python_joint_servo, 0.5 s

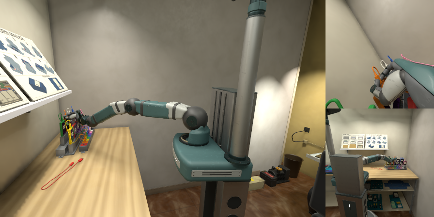R joints 29 81 37 -28 74, 866 -409 200, 98 11 -17, 15 -96 22, 0, tips 26 39 104, 18 58 108, 7 44 65. Torso joints 649. Base. Camera 251 696 501, -6 -98 -20, -100 6 3
arm.servo_j([0.510, 1.410, 0.654, -0.491, 1.292])
arm.gripper.move(0.000)
arm.move_thumb(0.026, 0.039, 0.104)
arm.move_index(0.018, 0.058, 0.108)
arm.move_middle(0.007, 0.044, 0.065)
torso.move(0.649)
base.move(0.000, 0.000, 0.000)

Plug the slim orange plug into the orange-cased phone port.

arm.servo_j([0.511, 1.377, 0.694, -0.477, 1.376])
arm.gripper.move(0.011)
arm.move_thumb(0.013, 0.028, 0.107)
arm.move_index(0.018, 0.064, 0.107)
arm.move_middle(0.006, 0.044, 0.076)
base.move(0.000, 0.000, 0.001)
